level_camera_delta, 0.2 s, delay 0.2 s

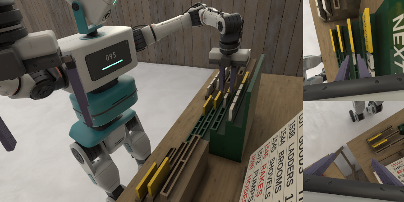R -217 212 287, 0 100 0, 94 0 33, 128. L 256 415 716, 5 99 9, 85 0 -52, 24. Base. Camera 612, -7 52 85, 99 13 0

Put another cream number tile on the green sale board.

R500500500 L536474583500500500500
